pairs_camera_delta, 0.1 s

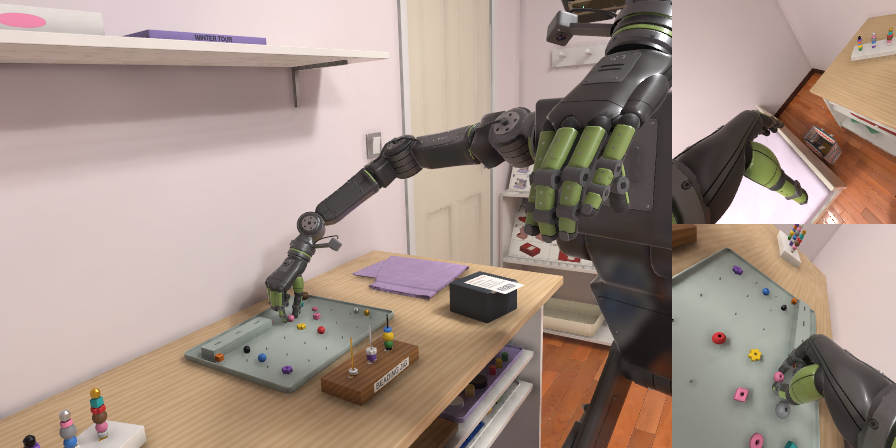R -112 220 1268, 7 97 22, -71 20 -68, 5, tips 15 32 125, 15 62 126, 6 44 74, -10 40 66, -21 39 59. L 220 -11 468, 7 97 22, 84 -18 51, 96, tips 15 12 123, 21 -106 124, 4 -106 125, -13 -107 122, -28 -104 102. Base. Camera 511, -7 -97 -22

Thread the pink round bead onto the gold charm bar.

R: position x=+0 y=+1 z=+0 grip=-5 thumb thumb_x=+1 thumb_y=+6 thumb_z=-2 index index_x=+1 index_y=-6 index_z=-2 middle middle_x=+0 middle_y=+0 middle_z=-1 ring ring_x=+0 ring_y=+0 ring_z=-2 little little_x=+0 little_y=+0 little_z=-1 | L: position x=+0 y=+0 z=+0 rotation rx=+0.0 ry=+0.0 rz=+0.1 | base forward=+0 left=+0 turn_left=+0.0
